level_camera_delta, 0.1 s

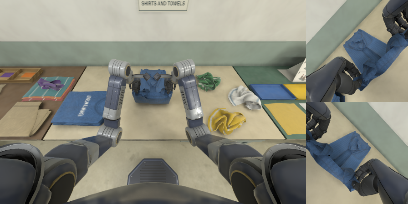R 92 475 417, 2 99 -14, -16 14 98, 2, tips 17 41 123, 21 58 126, 4 57 125, -13 52 122, -28 54 109. L -99 474 417, -2 99 -14, -18 -14 -97, 1, tips 16 -41 123, 21 -58 125, 5 -57 125, -13 -53 122, -27 -55 109. Base. Head 0 54. Camera 1482, 0 82 58, 100 0 0

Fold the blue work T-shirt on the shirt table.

R500499499500500500498t500513495i499490496m500496498r500500500l500500500 L500499499500500500499t500489496i500509497m500504498r500500500l500499500 B503500500 E501500
